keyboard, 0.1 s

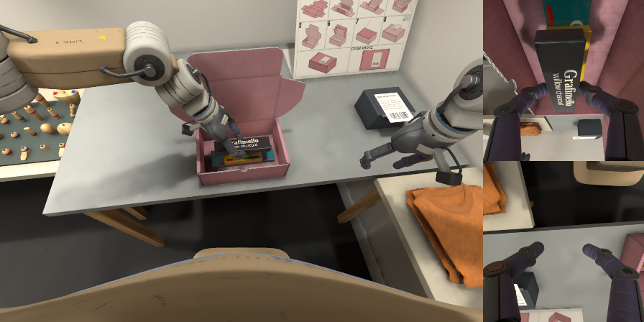R 306 410 226, 0 99 11, -100 0 -1, 50, tips 0 -34 146, 0 33 146. L -4 480 326, 46 89 5, -12 1 99, 34, tips 0 25 146, 0 -25 146. Base. Head 0 60. Camera 565, 0 87 50, 100 0 0

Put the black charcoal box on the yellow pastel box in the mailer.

L> d1 f5 w1 x15
